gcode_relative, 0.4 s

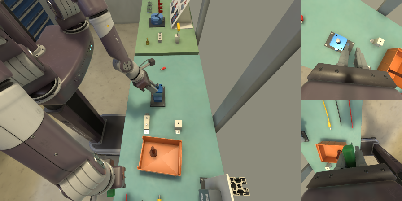R 336 -463 1093, 0 0 -100, -99 -13 0, 24. L 443 -41 1014, 51 9 -85, 27 -96 6, 22. Base. Camera 479 -482 1602, -7 53 -85, 100 4 -6

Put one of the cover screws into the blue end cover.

T1 G91 G1 X0.1 Y0.3 Z0.1 A0.0 B0.0 C0.0 S0.0
T2 G91 G1 X-17.9 Y-43.0 Z-5.3 A-3.9 B12.2 C10.8 S22.1
